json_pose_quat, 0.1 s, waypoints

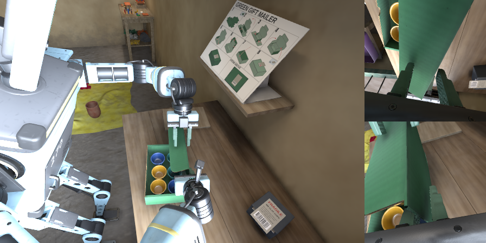R 542 -90 944, 0 82 -57, 100 0 0, 17. L 526 -11 1022, -1 -42 -91, 100 -2 -1, 39. Base. Camera 445 -442 1553, 12 71 -69, 99 -11 6
{"right": {"position": [0.542, -0.090, 0.944], "rotation": [0.328, -0.626, -0.628, -0.327], "gripper": 0.017}, "left": {"position": [0.526, -0.011, 1.022], "rotation": [0.150, 0.695, 0.685, -0.157], "gripper": 0.039}, "base": [0.000, 0.000, 0.000]}

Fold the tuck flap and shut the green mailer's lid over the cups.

{"right": {"position": [0.541, -0.091, 0.944], "rotation": [0.325, -0.628, -0.626, -0.328], "gripper": 0.016}, "left": {"position": [0.527, -0.010, 1.018], "rotation": [0.150, 0.695, 0.685, -0.158]}, "base": [-0.001, 0.000, 0.000]}
